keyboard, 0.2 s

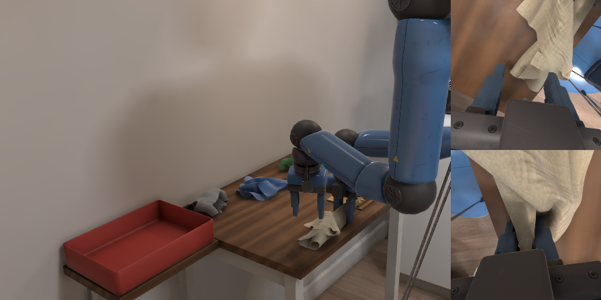R 302 686 1345, 0 100 0, -77 0 64, 25. L 186 613 1244, 5 99 15, 95 0 -33, 56. Base. Camera 702, -2 33 94, 100 5 0

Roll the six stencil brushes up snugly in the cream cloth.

R> x1 L> a4 w4 k1 e7
